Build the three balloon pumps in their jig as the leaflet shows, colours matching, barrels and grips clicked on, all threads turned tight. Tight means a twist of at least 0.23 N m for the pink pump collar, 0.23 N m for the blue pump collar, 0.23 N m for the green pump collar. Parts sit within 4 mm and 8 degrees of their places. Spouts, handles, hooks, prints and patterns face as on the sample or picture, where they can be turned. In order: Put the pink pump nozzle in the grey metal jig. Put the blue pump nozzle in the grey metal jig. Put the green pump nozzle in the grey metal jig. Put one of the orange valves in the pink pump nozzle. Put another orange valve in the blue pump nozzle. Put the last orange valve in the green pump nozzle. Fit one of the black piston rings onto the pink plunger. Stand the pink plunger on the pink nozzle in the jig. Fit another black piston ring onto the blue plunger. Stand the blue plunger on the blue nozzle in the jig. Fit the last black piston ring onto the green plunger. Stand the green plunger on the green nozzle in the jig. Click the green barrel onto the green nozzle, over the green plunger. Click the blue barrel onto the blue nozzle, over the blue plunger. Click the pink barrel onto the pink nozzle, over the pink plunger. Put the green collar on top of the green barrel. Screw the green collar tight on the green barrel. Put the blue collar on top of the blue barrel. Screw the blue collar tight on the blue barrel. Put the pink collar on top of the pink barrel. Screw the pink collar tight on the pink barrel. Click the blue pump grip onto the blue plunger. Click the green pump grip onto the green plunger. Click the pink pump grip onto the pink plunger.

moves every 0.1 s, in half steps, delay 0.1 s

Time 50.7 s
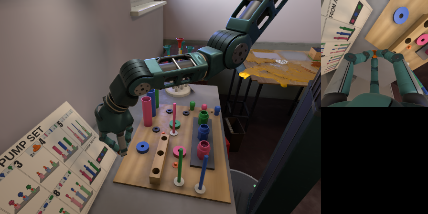C534 R469598340499600500600501493010t500488652i511507653m487508653e546534368

R552500513
R574498516500502500500
R588500520500504500500
R589500522500508500500
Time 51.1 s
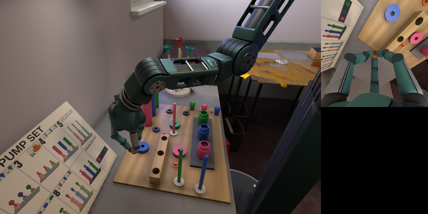C534 R482598343499600500600501492010t500488652i511507653m487508653e561545374

R575500518499518498500
R559500513499528498500
R547502510501534497500
R545502511501536497500
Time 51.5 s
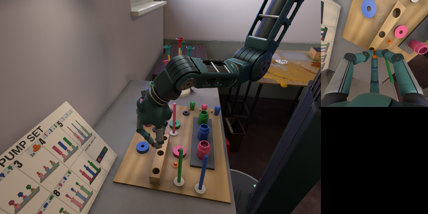C534 R497598347499600500597501477010t500488652i511507653m487508653e572549377

R547502510500536500500
R550502512500534500500
R548500512499534498500
R547500510499536498500
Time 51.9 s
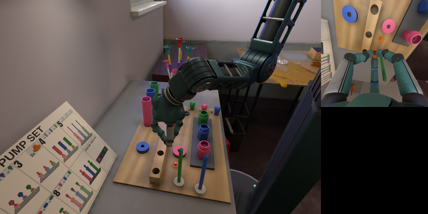C534 R507599349499600500589501454010t500488652i511507653m487508653e576551379

R547504510501536497500
R547504510502534499500
R545502511500532500500
R543502511499530498500
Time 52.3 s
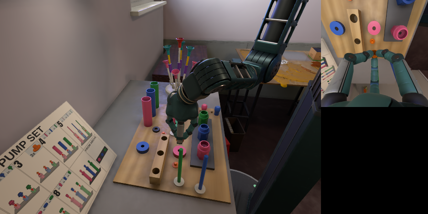C534 R518599352499600500572501430010t500488652i511507653m487508653e582552382

R555506514499522498500
R570508516499510498500
R572514517
R564518516
